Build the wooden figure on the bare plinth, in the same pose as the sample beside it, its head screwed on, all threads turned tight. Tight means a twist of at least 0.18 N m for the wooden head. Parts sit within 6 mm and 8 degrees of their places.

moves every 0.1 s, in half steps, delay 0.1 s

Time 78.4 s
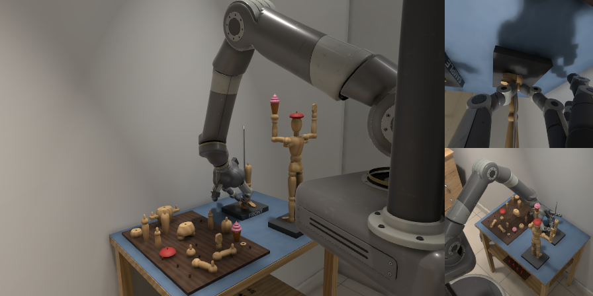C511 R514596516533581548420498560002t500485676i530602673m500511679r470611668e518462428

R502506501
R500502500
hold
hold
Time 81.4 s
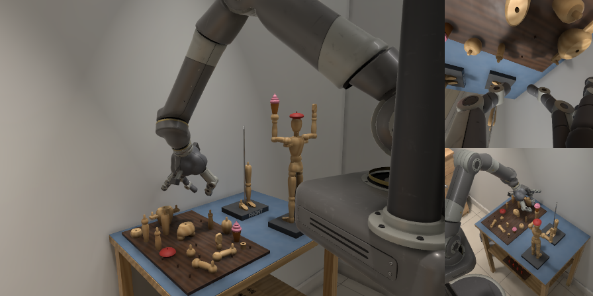C511 R478577488519585549410496543032t500471676i530625657m500527678r470625657e517447409

R420492439492478504500
R420494439492478504500
R418496440492478504500
R426502447494482504500
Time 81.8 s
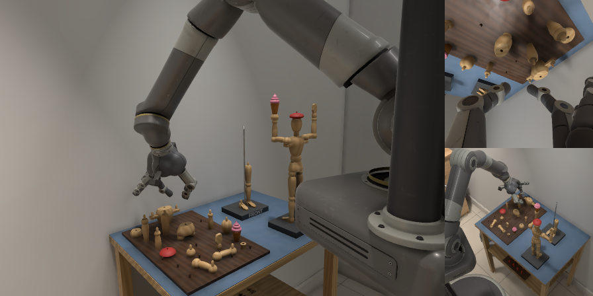C511 R460575474509588547404496527032t500471676i530625657m500527678r470625657e515447405

R433506452494484504500
R443512458495488502500
R453514470497492501500
R466520483497494501500
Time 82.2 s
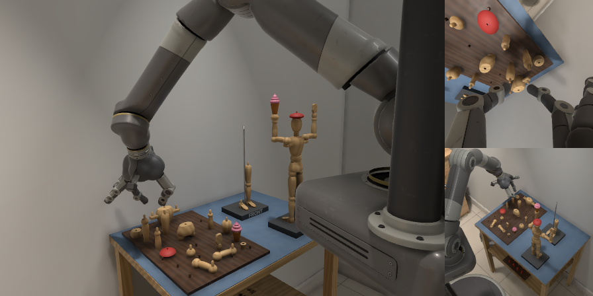C511 R445577463502590544401495515032t500471676i530625657m500527678r470625657e512449404

R479520492
R490514498499498502500
R497508501
R499502502
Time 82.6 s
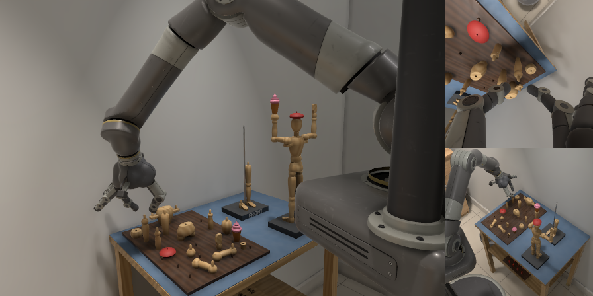C511 R439581460501590543401495513032t500471676i530625657m500527678r470625657e508453404

hold
hold
hold
R500508500
R500518500
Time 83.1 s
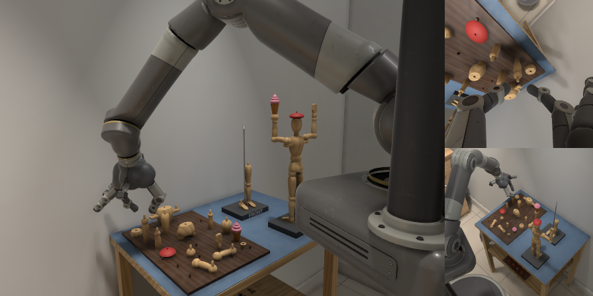C511 R439581461500590543401494512032t500471676i530625657m500527678r470625657e508453404

R500528500
R503532499500498500500
R501534498
R500536500
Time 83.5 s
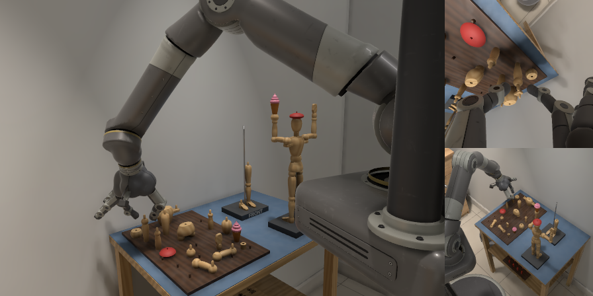C511 R439587461500590543401494512032t500471676i530625657m500527678r470625657e506456404

R500534500
R500528500
R502520501
R502512501
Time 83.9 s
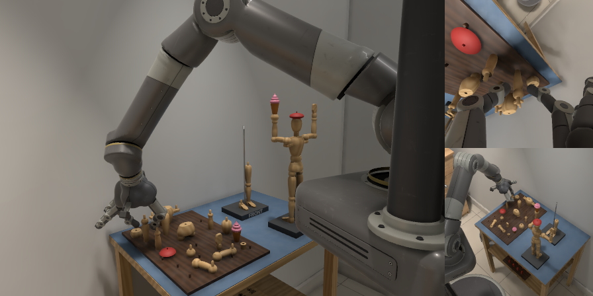C511 R439594460500590543401495512032t500471676i530625657m500527678r470625657e503461405

R500506500
R500504500
hold
hold
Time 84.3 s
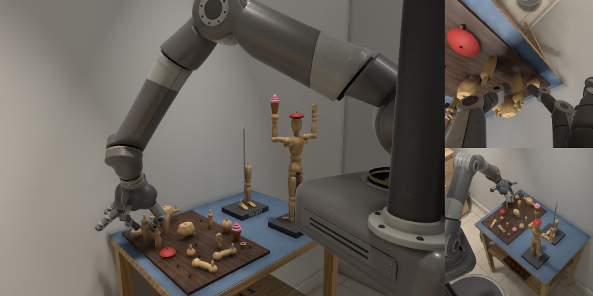C511 R439596461500590543401494511032t500471676i530625657m500527678r470625657e503462405

hold
Rt500506500m500495500
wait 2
Rt500506500m500495500
Rt500506500m500495500
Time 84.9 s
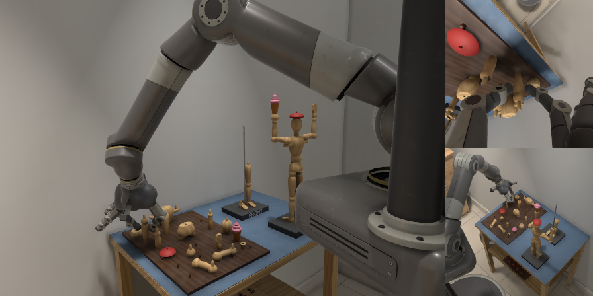C511 R439596461500590543401494511023t500476676i530625657m500522678r470625657e503462405

Rt500506500
Rt500501499m500499499
Rt500505498i500497502m500492497r500497502
Rt500509496i500493506m500485494r500493506
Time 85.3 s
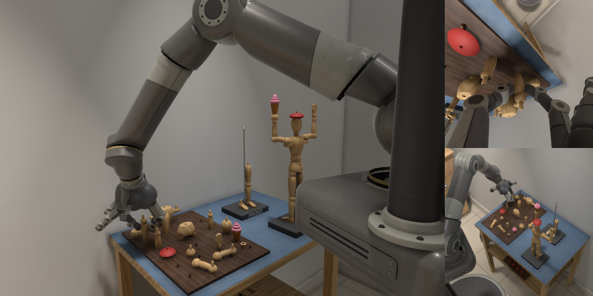C511 R439596461500590543401494511018t500479676i530625657m500521678r470625657e503462405

Rt500511495i500493506m500482493r500493506
Ri500492506r500492506
Rt500511496i500492506r500492506
Ri500492506r500492506
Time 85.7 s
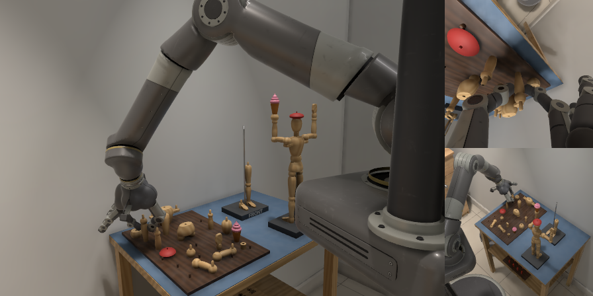C511 R439596461500590543401494511015t500480675i530616664m500519677r470616664e503462405

Ri500492505r500492505
Ri500492505r500492505
R502490501i500492505r500492505
R502476501i500492505r500492505
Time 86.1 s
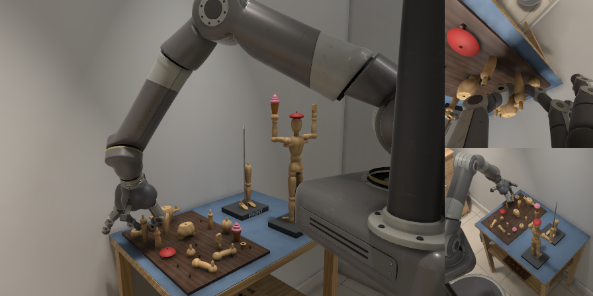C511 R439596461500590543401494511015t500480675i530607670m500519677r470607670e503462405

R502456501i500492505r500492504
R503434503
R512420509
R524412517i500499500r500496501
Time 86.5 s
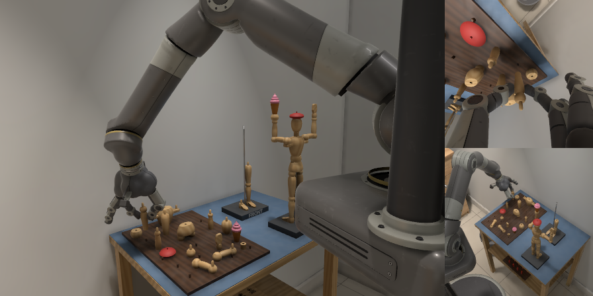C511 R440584461499590543401494511015t500480675i530598675m500519677r470598675e506456404

R539416527500504500500
R554428539500508500500
R568446546500512500500i500498500
R579464551500516500500
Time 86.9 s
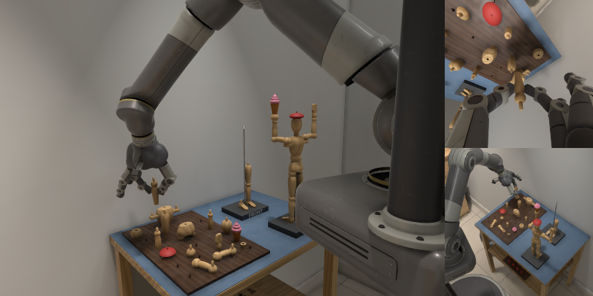C511 R449567468501590543401493515015t500480675i530598675m500519677r470594676e517444404

R584478550500518500500i500497501
R586488549500520500500
R588498551500520500500
R588504551502520501500e529490519
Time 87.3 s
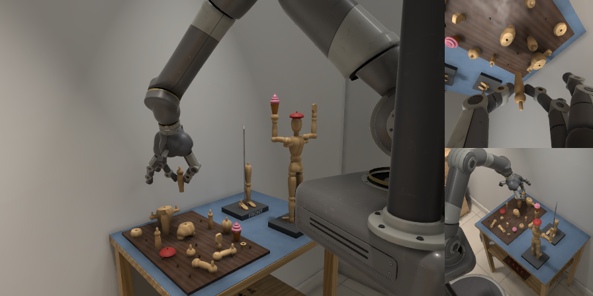C511 R468563479506590543404493529015t500480675i530595676m500519677r470594676e526438406

R588510550502522501500
R586516549502522501500
R584522550502520501500
R583530547500520500500
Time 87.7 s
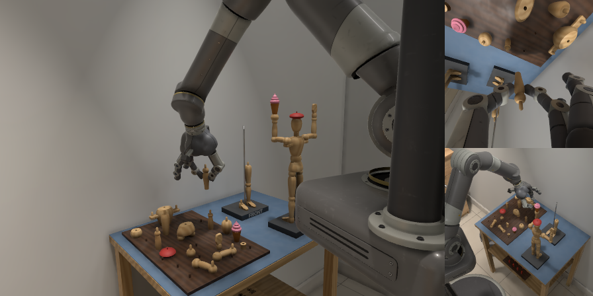C511 R490567491512590542411491545015t500480675i530594676m500519677r470594676e533437412

R580538549500520500500
R571548550502518501500
R562552551502514501500
R552550551502510501500
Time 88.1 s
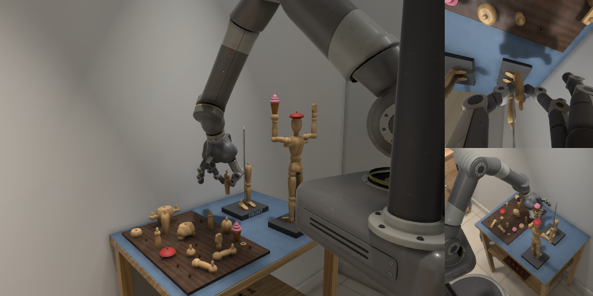C511 R504575501517590541417491555015t500480675i530594676m500519677r470594676e533440417

R542538549502508501500
R533526548
R525514541
R520506533
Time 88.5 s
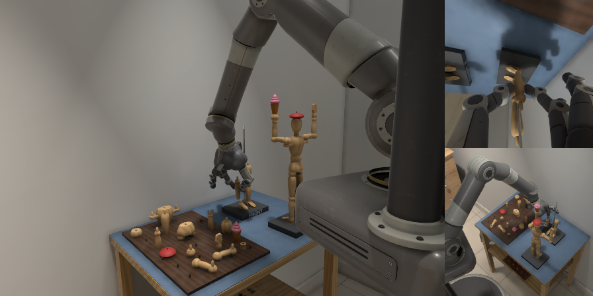C511 R513583513519590540420490559015t500480675i530594676m500519677r470594676e533447427

R513502522
R507500511
R503500503
hold
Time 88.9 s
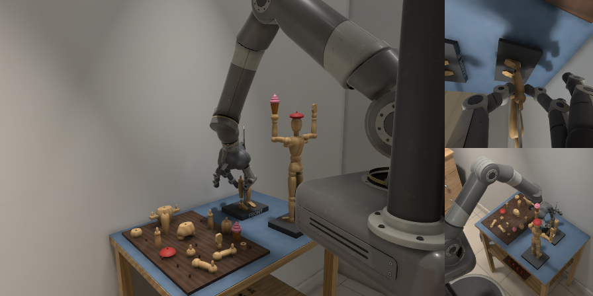C511 R515584516519590540420490559015t500480675i530594676m500519677r470594676e534448429

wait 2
R499502502
R499506502
R500508500
R500508500
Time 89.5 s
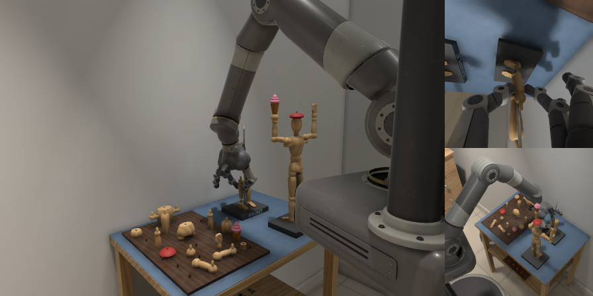C511 R515584516519590540420490559015t500480675i530594676m500519677r470594676e533449430

R500508500
R500508500
R500510500
R500512500
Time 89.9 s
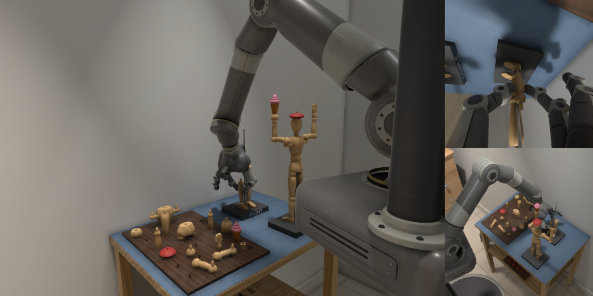C511 R515586516519589540420490559015t500480675i530594676m500519677r470594676e533450430

R500512500
R500510500
R500508500
hold
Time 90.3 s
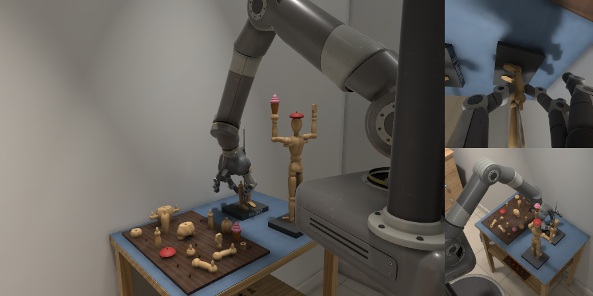C511 R515589516519589540420490559015t500480675i530594676m500519677r470594676e531451431

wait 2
Rt500505498m500491497
Rt500499500m500499500
Rt500498500m500501500
Rt500497500m500503500
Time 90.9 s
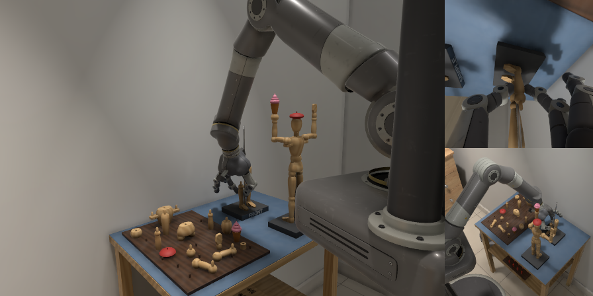C511 R515589516519589541420490559017t500479676i530594676m500520678r470594676e531452431

Rt500497500m500504500
Rt500491500i500509496m500508500r500509496
Rt500491500i500517491r500519490
Ri500517491r500518490
Ri500516490r500516490
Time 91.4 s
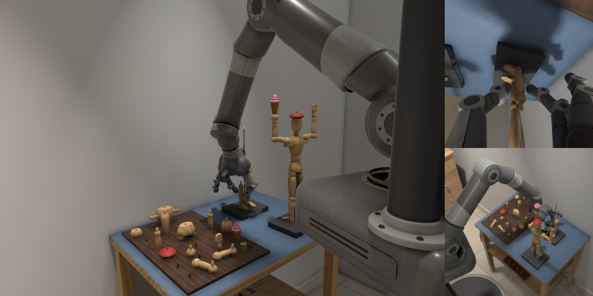C511 R515589516519589540420490559031t500472676i530602673m500527678r470602673e531452431

Ri500515489m500501500r500513490
R491500495i500512491r500511492
R478498484i500508493r500508494
R462498471
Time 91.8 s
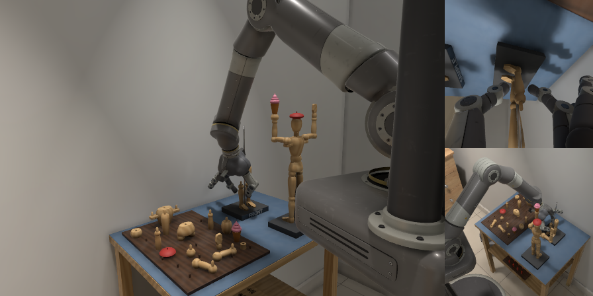C511 R515589516519590540420490559037t500468676i530621660m500529678r470620660e531452431

R446498457i500503498r500501499
R431496445501500498500i500504496
R422488439501502496500i500503497r500501499
R417482437504502495500r500502498
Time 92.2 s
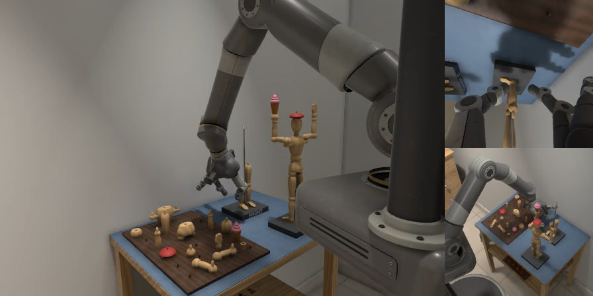C511 R503589507519589541420490559037t500468676i530623658m500529678r470623659e525451425

R417478437505500493500
R416474439505500493500
R415474441505500493500r500503497
R415474441505500491500
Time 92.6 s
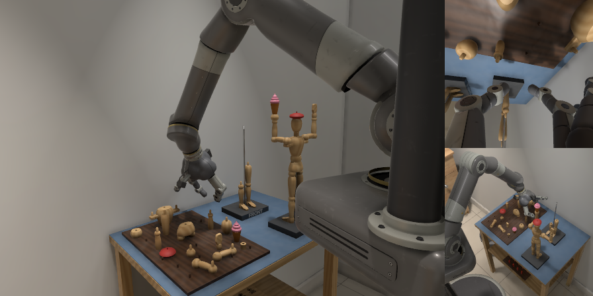C511 R485584493523587543420492559037t500468676i530625657m500529678r470623659e516452414

R416476439505500491500
R418480440505500493500
R425486445505500493500e467524473
R434496452e469528480
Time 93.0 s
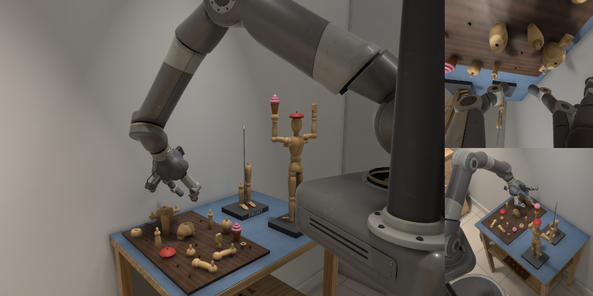C511 R466578480528584547420494559037t500468676i530625657m500529678r470622659e507455404

R444508462501500496500
R458516476
R469522491501500498500
R483520500
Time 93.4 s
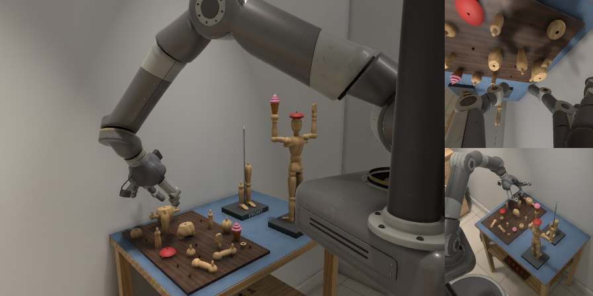C511 R454579471531582548420496559037t500468676i530625657m500529678r470622659e501462401

R493512502
R498504499
R500500500
hold
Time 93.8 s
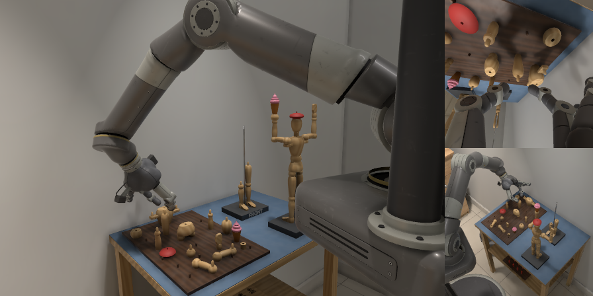C511 R451582471531582548420496559037t500468676i530625657m500529678r470622659e499465401

hold
hold
R500510500
R500522500
R500532500
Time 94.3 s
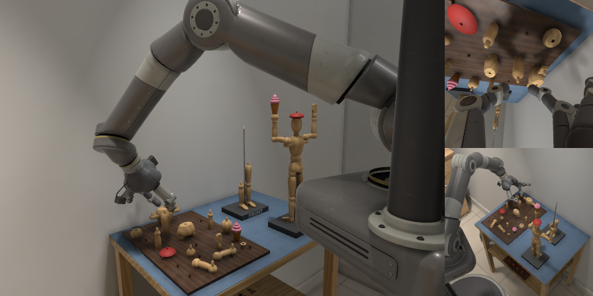C511 R452584471531582548420496559037t500468676i530625657m500529678r470622659e499466401

R500534500
R502534501
R502530501
R502522501
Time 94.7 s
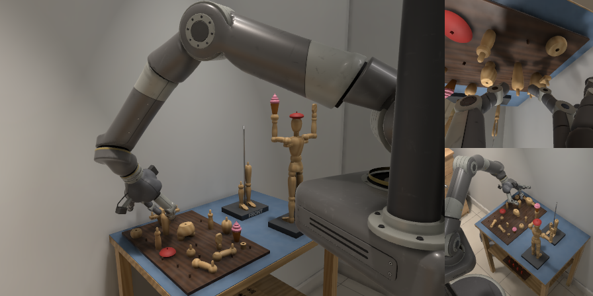C511 R451591471531582548420496559037t500468676i530625657m500529678r470622659e496470402

R500514500
R500508500
hold
R500502500
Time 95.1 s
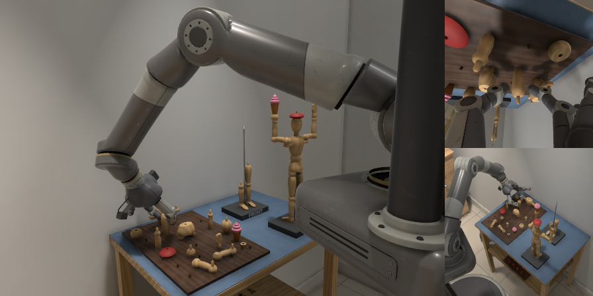C511 R452594471531582548420496559037t500468676i530625657m500529678r470622659e495473402

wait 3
Rt500505500m500495500r500502498
hold
hold
Rt500504500m500495500
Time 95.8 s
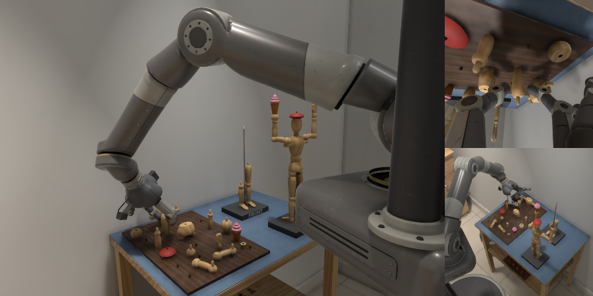C511 R451594471531582548420496559031t500471676i530625657m500526678r470622660e495473402

Rt500504500m500496500
Rt500504500m500496500
Rt500504500m500495500
Rt500501500m500497499
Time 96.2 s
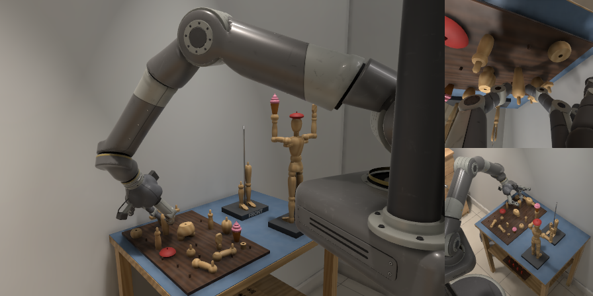C511 R451594471531582548420496559023t500475676i530625657m500522678r470621660e495473402

Rt500505498i500495504m500491496r500501499
Rt500509497i500493506m500485494r500497503
Rt500511496i500493506m500483494r500493506
Rt500511496i500492506r500491507
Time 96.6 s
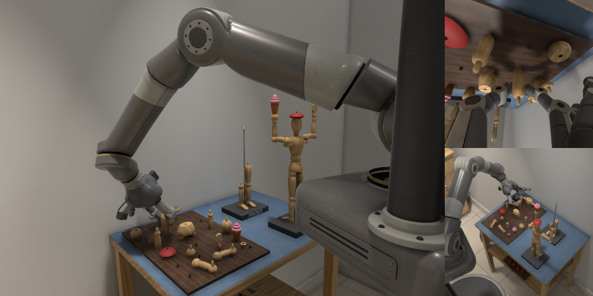C511 R451594471531582548420496559021t500476676i530621660m500520677r470620661e495473402

Ri500492506r500492506
Rt500511496i500492506r500494505
Ri500492505r500496503
R500490500i500492505r500497502
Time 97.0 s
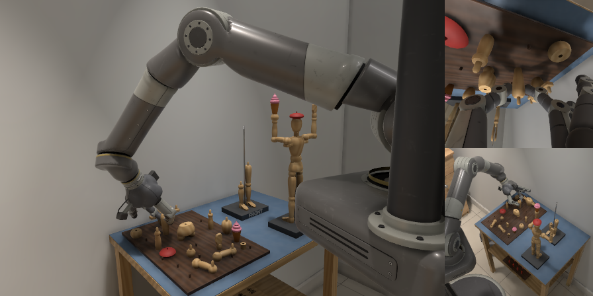C511 R451594471531582548420496559020t500476675i530612666m500520677r470611668e495473402

R502474501i500492505
R509452503i500492505
R519432511i500492504r500499500
R534422523
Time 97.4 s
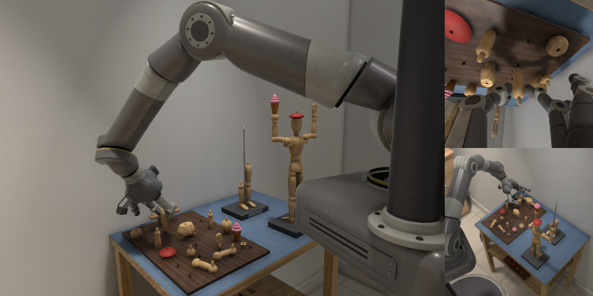C511 R452589472531582548420496559020t500476675i530603672m500520678r470608670e497469402

R549418535i500496502r500497501
R561424542i500496502r500495503
R570436547r500493504
R577448552
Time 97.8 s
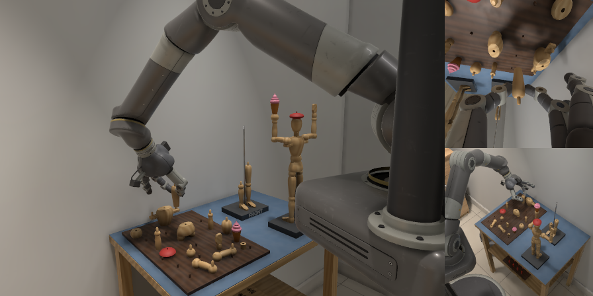C511 R462572479531582548419495559020t500477675i530597675m500520678r470605671e507455402

R581458558
R587468560501502498500
R587476558r500498501
R587482560
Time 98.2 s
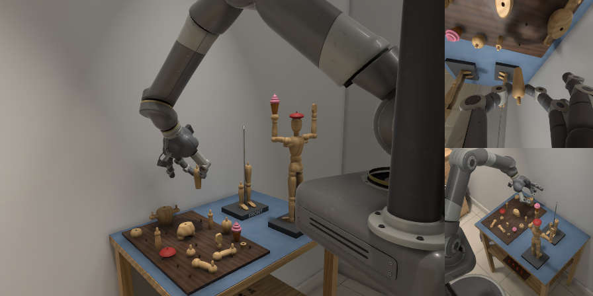C511 R480562491531582548420496559020t500477675i530595677m500520678r470600674e517445406

R588488562
R584498561
R577506556
R567510550
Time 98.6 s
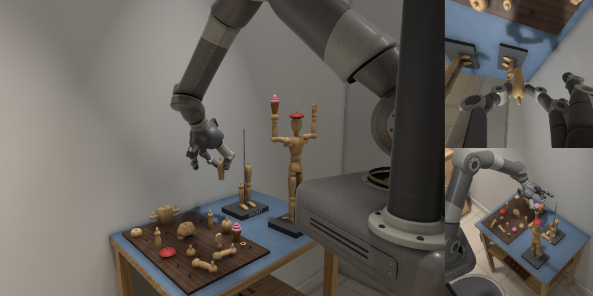C511 R499560504532582548420496560020t500477675i530595677m500520678r470598675e525441411

R557514542
R543516533
R532512524
R522506516
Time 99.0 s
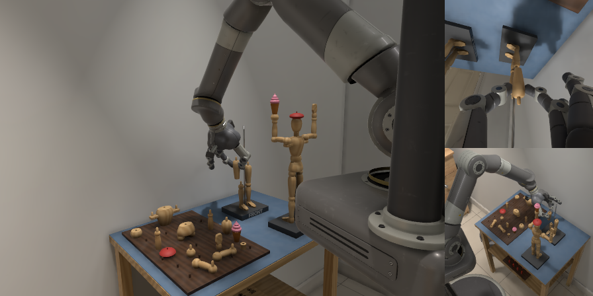C511 R512563513532582548420496560020t500477675i530595677m500520678r470598675e529442416

R512504509
R506502502
hold
R500498500
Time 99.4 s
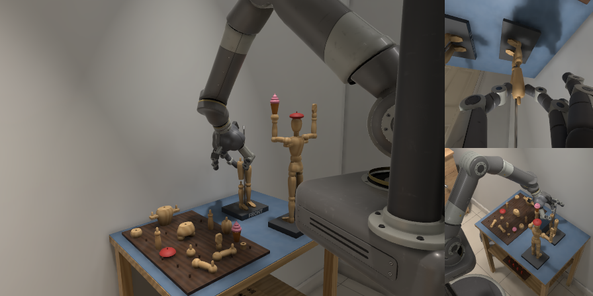C511 R515564516532582548420496560020t500477675i530595677m500520678r470598675e529442418

hold
hold
R499504502501500503500
R499506502
R500508500501500503500
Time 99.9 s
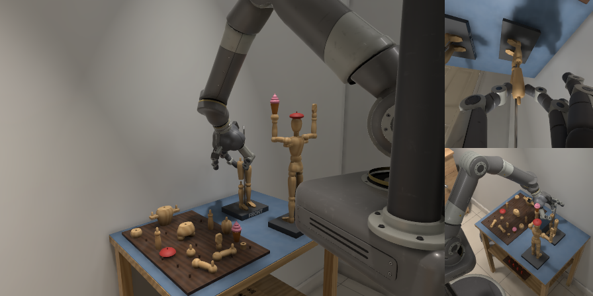C511 R515564516531582548420495560020t500477675i530595677m500520678r470598675e529442418

R500508500
R500508500
R500508500
R500510500
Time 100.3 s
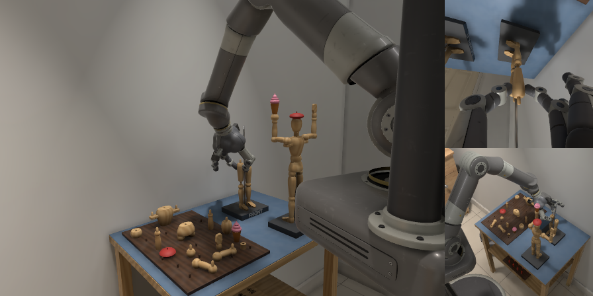C511 R515566516530582549420494560020t500477675i530595677m500520678r470598675e529443418

R500512500
R500512500
R500510500
R500506500
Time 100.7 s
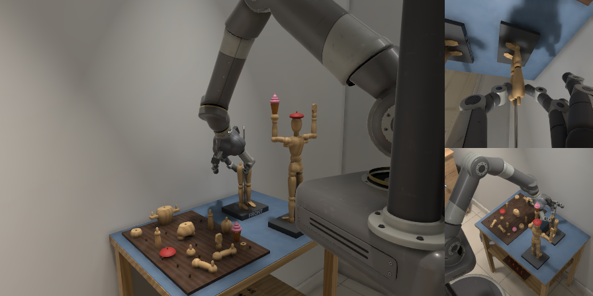C511 R514569516530582549420494560020t500477675i530595677m500520678r470598675e528444419

hold
hold
Rt500508498m500488496r500499500
Rt500503499m500496499
Rt500499500m500501500r500501500
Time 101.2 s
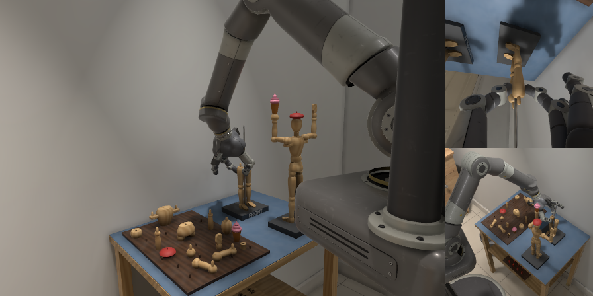C511 R514569516530582549420494560020t500476675i530595677m500520678r470598675e527445419

Rt500498500m500502500r500501500
Rt500496500m500503500
Rt500496500m500504500
Rt500488500i500515492m500512500r500512492
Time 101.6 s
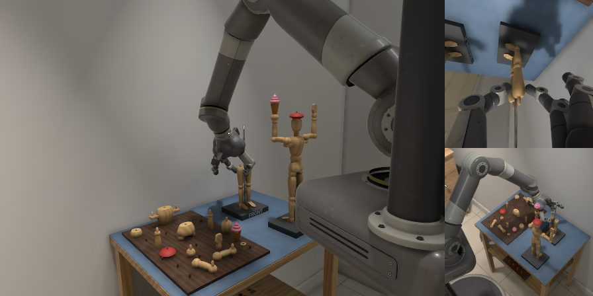C511 R514569516530582549420494560026t500474676i530595677m500523678r470599675e527445419

Rt500490500i500522487r500515491
Ri500523486r500516490
Ri500515489m500504500r500516489
Ri500510492r500511491
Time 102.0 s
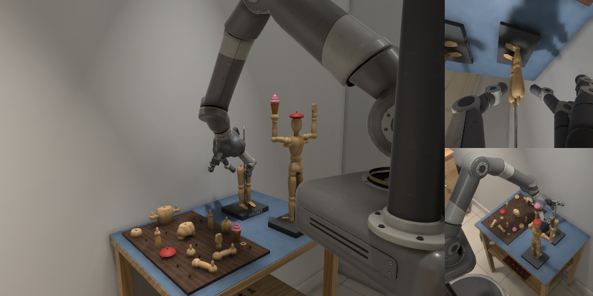C511 R514569516530582549420494560046t500464676i530616664m500534678r470614666e527445419

Ri500505495r500509493
R499502497i500505496
R492502488i500505496
R480504473500498500500
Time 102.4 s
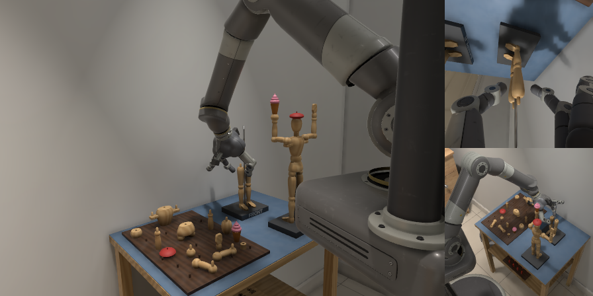C511 R514570515530582549420494560048t500463676i530621661m500535678r470623658e527445419

R467512456501498498500i500504496r500502498
R459524444503498497500i500502498
R451536435503496497500
R448542428504496495500e457518467
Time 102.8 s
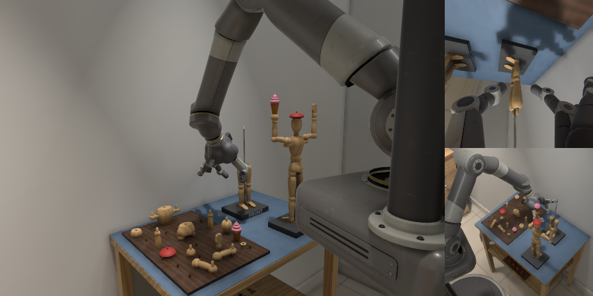C511 R506573506530581550419494558048t500463676i530624657m500535678r470623659e523445414

R445538424504496495500e454520462
R441534423504494495500e455520456
R437522421506494496500
R435508421506494496500
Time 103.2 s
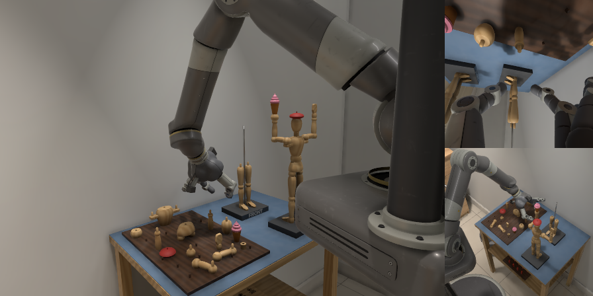C511 R494581489531578554416495555048t500463676i530625657m500535678r470623659e513449406

R435498423504494495500
R433496426504496495500
R437506434504496495500
R445518446503496497500
